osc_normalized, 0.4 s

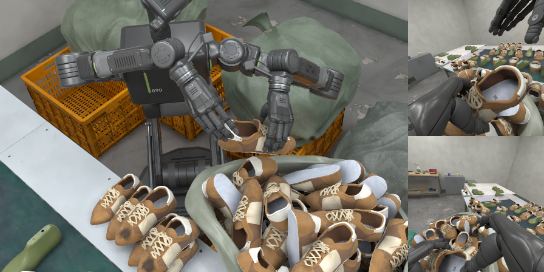R 506 189 1206, 1 54 -84, 98 16 11, 96, tips 15 -12 123, 21 106 124, 4 106 125, -13 107 122, -28 104 102. L 455 284 1061, 24 -42 -88, -97 -19 -17, 78, tips 15 -1 125, 21 -94 125, 4 -95 125, -13 -92 122, -27 -90 109. Camera 1428 171 2151, -67 -3 -74, 4 100 -8

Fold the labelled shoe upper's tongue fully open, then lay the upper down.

[-0.050, -0.228, 0.045, 0.000, 0.000, 0.000, -1.00, 0.000, 0.000, 0.000, 0.000, 0.000, 0.000, 0.000, 0.000, 0.000, 0.000, 0.000, 0.000, 0.000, 0.000, 0.000, -0.021, 0.221, -0.170, -0.116, -0.017, 0.145, -0.32, 0.000, 0.000, 0.000, 0.000, 0.000, 0.000, 0.000, 0.000, 0.000, 0.000, 0.000, 0.000, 0.000, 0.000, 0.000]
